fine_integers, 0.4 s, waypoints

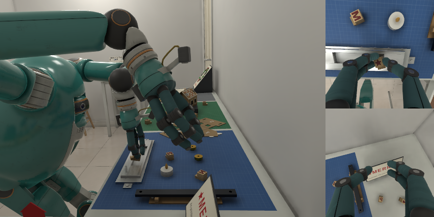R 497 -564 227, 49 -37 -79, -45 -88 13, 33, tips 0 -26 145, 12 25 147, -12 25 147. L 378 -257 55, 12 -4 -99, -18 -98 1, 10, tips 0 14 144, 12 -10 145, -12 -17 147. Base. Camera 424 -937 379, 6 96 -26, 99 -8 -6
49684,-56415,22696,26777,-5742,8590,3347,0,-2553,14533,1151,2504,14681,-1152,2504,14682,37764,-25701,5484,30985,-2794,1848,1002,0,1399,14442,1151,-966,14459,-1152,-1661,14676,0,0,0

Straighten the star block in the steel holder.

49678,-56393,22712,26797,-5736,8582,3415,0,-2584,14541,1151,2547,14630,-1152,2547,14630,37602,-25788,5461,30211,-7915,5213,0,0,949,14292,1151,-965,14559,-1152,-853,14408,0,2,0
